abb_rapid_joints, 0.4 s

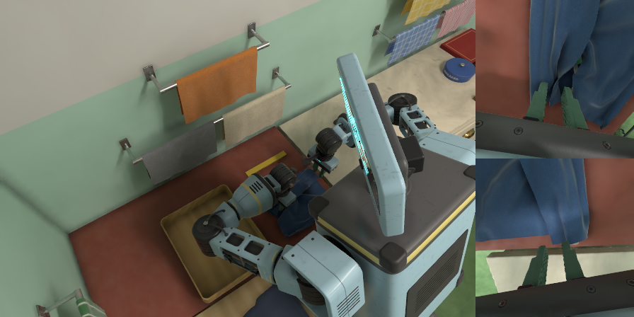R joints 87 43 -87 124 68 -89 -13, 367 -156 46, 0 1 -100, 100 8 0, 23. L joints 90 26 -91 116 -113 89 4, 362 63 34, -1 0 -100, -100 -6 1, 23. Torso joints 444. Base. Camera -16 511 1220, 45 -32 -83, -61 -79 -3
T_ROB_R: MoveAbsJ [87.4,42.8,-86.6,124.2,67.6,-88.7,-13.4], vmax, fine, tool0;
T_ROB_R: g_MoveTo 22.8;
T_ROB_L: MoveAbsJ [89.5,25.7,-91.3,116.0,-112.8,89.1,3.9], vmax, fine, tool0;
T_ROB_L: g_MoveTo 22.8;
Set_torso [444.4];
Set_base [0.0,0.0,0.0];

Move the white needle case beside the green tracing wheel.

T_ROB_L: MoveAbsJ [89.3,25.7,-91.6,115.7,-113.2,88.8,3.3], vmax, fine, tool0;
Set_base [0.2,0.1,0.0];
